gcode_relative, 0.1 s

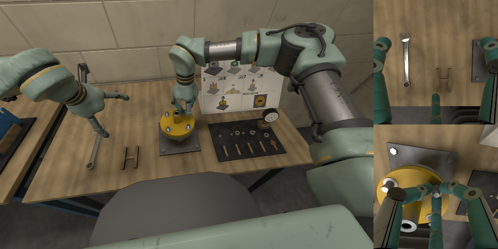R 517 -64 948, 1 0 -100, -38 -93 0, 13, tips 0 -14 145, 13 7 146, -12 8 145. L 478 216 1030, 48 0 -88, 43 -87 23, 142, tips 0 82 147, 71 -41 147, -71 -41 147. Base. Head -8 52. Camera 101 -9 1390, 61 -9 -79, -14 -99 0

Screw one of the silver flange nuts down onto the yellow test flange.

T1 G91 G1 X0.0 Y0.0 Z0.6 A0.0 B0.0 C1.6 S7.1
T1 M100 (thumb) -0.5 -8.1 4.0
T1 M100 (index) 12.1 3.0 6.1
T1 M100 (middle) -8.5 7.6 5.6
T2 G91 G1 X0.0 Y0.0 Z0.0 A0.0 B0.0 C0.0 S141.7
